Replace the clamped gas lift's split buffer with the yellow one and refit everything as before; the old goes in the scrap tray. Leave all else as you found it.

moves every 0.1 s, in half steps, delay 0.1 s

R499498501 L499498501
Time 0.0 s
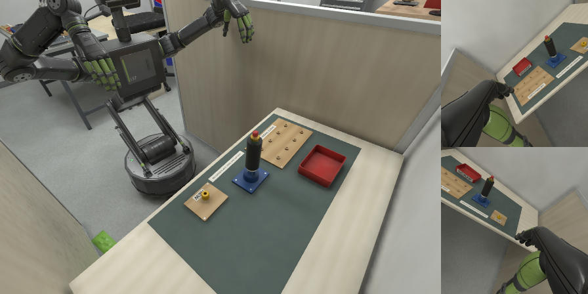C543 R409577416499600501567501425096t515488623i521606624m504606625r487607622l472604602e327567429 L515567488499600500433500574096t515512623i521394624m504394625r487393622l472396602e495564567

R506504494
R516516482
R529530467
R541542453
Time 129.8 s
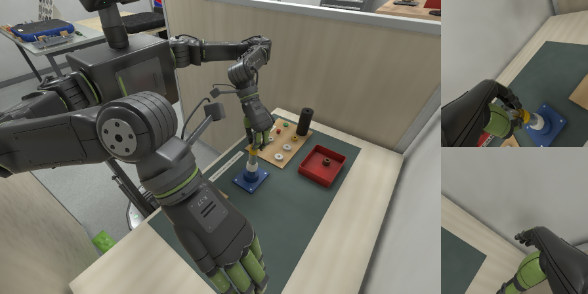C543 R500584282499600500576501435096t515488623i521606624m504606625r487607622l472604602e409554313 L526616380501600498449502586015t515469624i524440625m506437625r490457556l478458550e538576474

Re503502501 L498474501t500505500i500495500m500495500e501482497
L501454502t500501500i500496500m500498500r500501502l500501501
L509444511t500507500i500491500m500493500
L522450519t500507500i500490500m500493500r500502506l501502505
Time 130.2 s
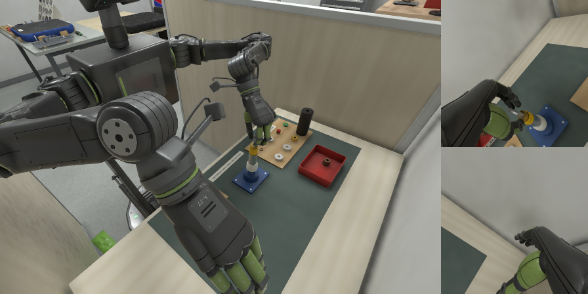C543 R500584282499600500576501435096t515488623i521606624m504606625r487607622l472604602e409554313 L527608380501600498449502586024t515473624i524434625m507433625r490458557l478459551e538572475

L538494530500502500500t500507500m500493500r500501504l501501503
L549542540l501501506
L555570545500502500500r500500502l500501504
L555572545500502500500r500500502l500501504
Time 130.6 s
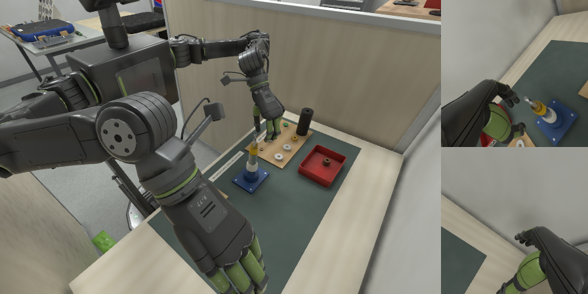C543 R500584282499600500576501435096t515488623i521606624m504606625r487607622l472604602e409554313 L536614388501600498450502586038t515480624i524426625m507426625r490459562l479461557e537575485

L554570544500504500500r500500502l500500502
L553570542r500500502
L553570542r500500502l501500501e487516542
L553570542499502498500r500500502
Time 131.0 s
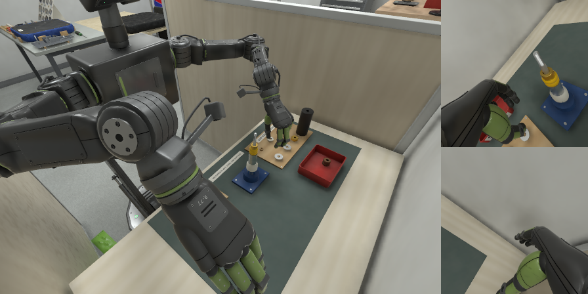C543 R500584282499600500576501435096t515488623i521606624m504606625r487607622l472604602e409554313 L548629397501600498452502587039t515480624i524426625m507426625r490459564l479461559e534581496

L544572536
L534572528500502500500r500501501
L520558516
L506542506
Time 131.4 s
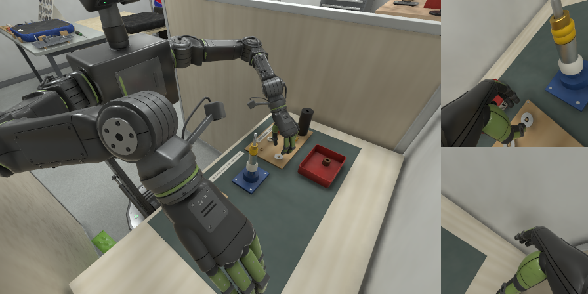C543 R500584283499600500576501435096t515488623i521606624m504606625r487607622l472604602e409554313 L556644403500600498453502588039t515480624i524426625m507426625r490460566l479461560e532585500

L498520501
hold
hold
hold
hold
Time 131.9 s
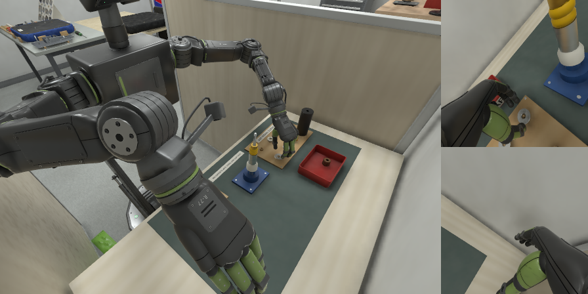C543 R500584282499600500576501435096t515488623i521606624m504606625r487607622l472604602e409554313 L556647403501600498453502588039t515480624i524426625m507426625r490460566l479461560e532586499

hold
L497496499
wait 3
L497516499
L497532499
L497532499
